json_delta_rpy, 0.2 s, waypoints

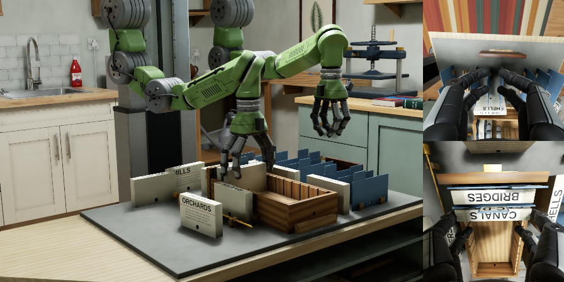R 528 -95 107, 0 1 -100, 1 100 1, 121, tips 18 -69 146, 18 68 146, -18 50 150, -18 -50 150. L 520 207 166, 0 0 -100, 100 0 0, 15, tips 18 16 146, 18 -15 146, -18 -16 147, -18 15 147. Base. Camera 1609 -971 446, -80 56 -19, 58 82 -3

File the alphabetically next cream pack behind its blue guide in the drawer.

{"right": {"position": {"x": -0.6, "y": -0.1, "z": -2.0}, "rotation": {"roll": -0.2, "pitch": -0.2, "yaw": -0.5}, "grip": 1.00, "thumb": {"thumb_x": 0.0, "thumb_y": -2.9, "thumb_z": -0.1}, "index": {"index_x": 0.0, "index_y": 4.3, "index_z": 0.5}, "middle": {"middle_x": 0.0, "middle_y": 3.6, "middle_z": 1.0}, "ring": {"ring_x": 0.0, "ring_y": -3.6, "ring_z": 1.0}}, "left": {"position": {"x": -0.2, "y": 0.0, "z": 0.1}, "rotation": {"roll": 0.0, "pitch": 0.2, "yaw": 0.0}, "thumb": {"thumb_x": 0.0, "thumb_y": 0.1, "thumb_z": 0.0}, "index": {"index_x": 0.0, "index_y": 0.0, "index_z": -0.1}, "middle": {"middle_x": 0.0, "middle_y": -0.1, "middle_z": 0.0}, "ring": {"ring_x": 0.0, "ring_y": -0.5, "ring_z": 0.0}}, "base": {"forward": 0.2, "left": 0.2, "turn_left": 0.0}}
